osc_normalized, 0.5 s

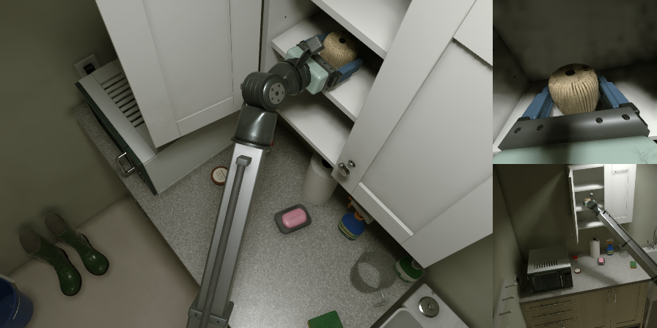R 1139 -317 696, 69 -69 -21, -71 -71 0, 82. Camera 529 -176 1354, 44 4 -90, 10 -99 1

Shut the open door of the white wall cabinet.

[-0.138, 0.136, 0.015, 0.000, 0.000, 0.000, -0.84]
